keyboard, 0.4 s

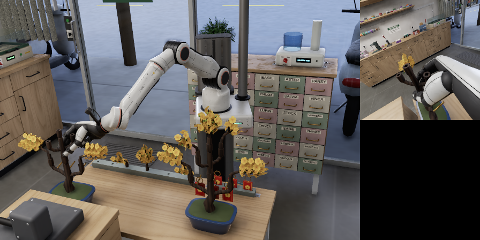R -534 757 1365, -70 61 -38, -47 2 88, 33, tips 21 38 176, 33 92 178, 9 94 178, -14 57 84, -32 58 76. Base. Camera 1033, -2 43 90, 100 6 0

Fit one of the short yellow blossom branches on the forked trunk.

> d19 r15 w11 z2 index 1 2 0 middle 0 1 -1 ring 0 -1 3 little 1 -1 6
